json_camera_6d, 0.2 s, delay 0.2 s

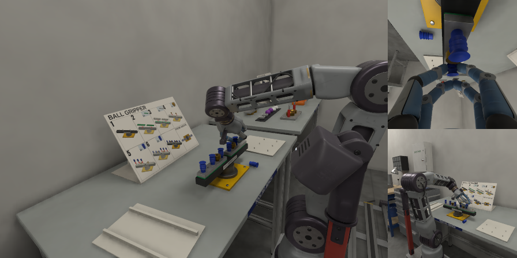R 173 29 828, 40 44 80, -87 -8 48, 13, tips 18 -14 146, 18 15 146, -18 6 143, -18 -4 142. Base. Camera 424, -8 -95 -30
{"arm": {"position": [0.173, 0.029, 0.828], "rotation": [-0.275, 0.894, -0.354, -0.875, -0.080, 0.478], "gripper": 0.013, "thumb": [0.018, -0.014, 0.146], "index": [0.018, 0.015, 0.146], "middle": [-0.018, 0.006, 0.143], "ring": [-0.018, -0.004, 0.142]}, "base": [0.000, 0.000, 0.000]}

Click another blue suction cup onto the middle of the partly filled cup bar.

{"arm": {"position": [0.174, 0.042, 0.833], "rotation": [-0.274, 0.894, -0.356, -0.875, -0.078, 0.478], "gripper": 0.000, "thumb": [0.018, 0.013, 0.132], "index": [0.020, -0.025, 0.121], "middle": [-0.018, -0.022, 0.124], "ring": [-0.018, 0.024, 0.123]}, "base": [0.000, 0.000, 0.000]}
